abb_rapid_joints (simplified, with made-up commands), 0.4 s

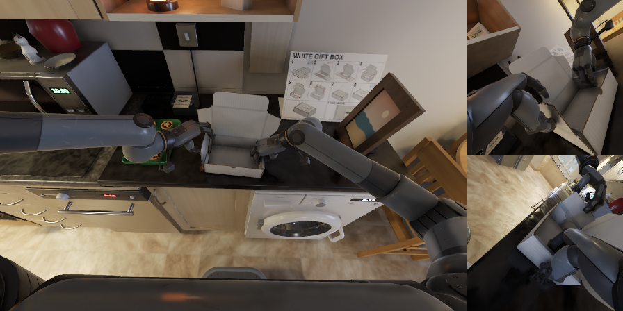R joints 30 51 -41 108 80 -58 -49, 531 -107 31, 17 5 -98, 2 100 5, 3, tips 16 40 121, 25 60 124, 6 60 122, -13 42 56. L joints 80 83 -97 125 165 11 -73, 536 110 131, 36 -36 -86, -61 61 -50, 46, tips 16 -16 124, 26 -78 125, 6 -79 124, -13 -40 67. Torso joints 756. Base. Head 1 52. Camera 120 1 590, 61 1 -79, 1 -100 0
T_ROB_R: MoveAbsJ [30.3,51.4,-41.3,108.3,80.2,-58.1,-49.4], v10, fine, tool0;
T_ROB_R: g_MoveTo 3.1;
T_ROB_R: Set_thumb [15.8,40.4,121.0];
T_ROB_R: Set_index [24.7,60.4,124.2];
T_ROB_R: Set_middle [5.6,59.5,122.0];
T_ROB_R: Set_ring [-13.5,42.1,56.1];
T_ROB_L: MoveAbsJ [80.1,83.2,-97.3,124.9,164.6,11.5,-72.9], v10, fine, tool0;
T_ROB_L: g_MoveTo 46.5;
T_ROB_L: Set_thumb [16.3,-15.6,123.6];
T_ROB_L: Set_index [26.4,-78.1,124.6];
T_ROB_L: Set_middle [5.6,-79.0,124.3];
T_ROB_L: Set_ring [-13.1,-40.4,66.9];
Set_torso [756.2];
Set_base [0.0,0.0,0.0];
Set_head [0.8,52.4];

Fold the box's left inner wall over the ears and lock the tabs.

T_ROB_R: MoveAbsJ [30.2,50.2,-42.5,105.6,80.4,-58.3,-50.5], v30, fine, tool0;
T_ROB_R: g_MoveTo 0.0;
T_ROB_R: Set_thumb [20.1,64.6,109.3];
T_ROB_R: Set_index [23.7,46.0,119.0];
T_ROB_R: Set_middle [5.6,48.3,117.5];
T_ROB_R: Set_ring [-13.3,41.8,56.5];
T_ROB_L: MoveAbsJ [111.5,90.8,-130.6,124.5,165.0,-0.6,-71.2], v400, fine, tool0;
T_ROB_L: g_MoveTo 48.4;
T_ROB_L: Set_thumb [18.2,-14.6,123.7];
T_ROB_L: Set_index [26.4,-80.0,124.6];
T_ROB_L: Set_middle [5.6,-79.8,124.3];
T_ROB_L: Set_ring [-13.1,-40.4,67.4];
Set_torso [755.0];
Set_base [0.1,0.0,0.0];
